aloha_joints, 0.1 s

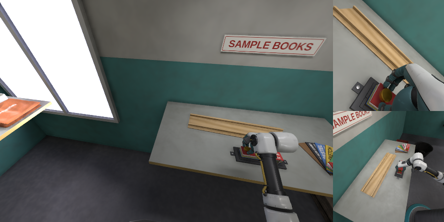R joints 20 22 96 20 -78 1, 535 -354 67, 0 -2 -100, 100 1 0, 31, tips 15 24 124, 24 70 125, 6 70 125, -10 40 66, -22 39 59. Torso joints 409. Base. Camera 80 7 662, 76 11 -64, 14 -99 0
[0.343, 0.377, 1.676, 0.356, -1.358, 0.025, 0.32, 0.015, 0.024, 0.124, 0.024, 0.070, 0.125, 0.006, 0.070, 0.125, -0.010, 0.040, 0.066, -0.022, 0.039, 0.059, 0.409, 0.000, 0.000, 0.000]

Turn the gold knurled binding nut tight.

[0.412, 0.499, 1.570, 0.788, -1.396, -0.464, 0.32, 0.015, 0.023, 0.124, 0.024, 0.069, 0.125, 0.007, 0.070, 0.126, -0.010, 0.040, 0.066, -0.022, 0.039, 0.059, 0.409, 0.000, 0.000, 0.000]
